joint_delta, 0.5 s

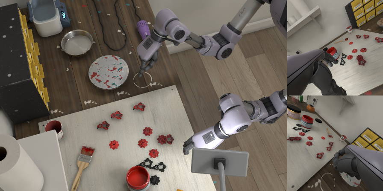R joints 39 -10 103 -2 -105 -7, 596 -186 912, 0 6 -100, 98 18 1, 0, tips 33 79 95, 26 106 124, 5 40 64, -11 38 59, -27 36 55. L joints 33 -7 111 -1 -102 -1, 581 216 905, 9 -8 -99, -99 6 -10, 78, tips 15 0 125, 25 -93 125, 5 -94 125, -11 -40 66, -27 -37 60. Torso joints 390. Base. Camera 952 748 2402, -16 -47 -87, -91 40 -5

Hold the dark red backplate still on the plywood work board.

R497497418648576416500t501500501i500504498m500500500r500499501l500500500 L395529538652678489461t500479500i498521500m500521500r500500500l500500500 B500500500
